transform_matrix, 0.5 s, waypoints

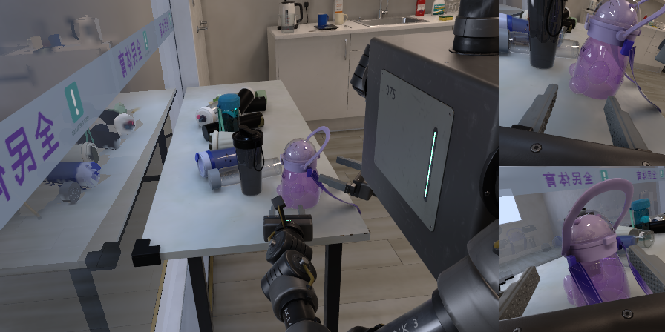R 123 -414 134, 79 -59 14, -60 -80 0, 110. L 261 -331 72, -13 -98 -13, -99 13 0, 58. Camera 377 501 618, -3 -90 -44, -100 7 -7
right matrix: -0.110 -0.599 0.793 0.123 0.085 -0.801 -0.593 -0.414 0.990 0.002 0.139 0.134; gripper: 0.110
left matrix: -0.017 -0.992 -0.127 0.261 -0.130 0.128 -0.983 -0.331 0.991 0.000 -0.131 0.072; gripper: 0.058

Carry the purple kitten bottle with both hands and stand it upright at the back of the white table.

right matrix: 0.033 -0.577 0.816 0.165 -0.023 -0.816 -0.577 -0.464 0.999 0.000 -0.040 0.101
left matrix: -0.017 -0.992 -0.127 0.260 -0.131 0.128 -0.983 -0.331 0.991 0.000 -0.132 0.072
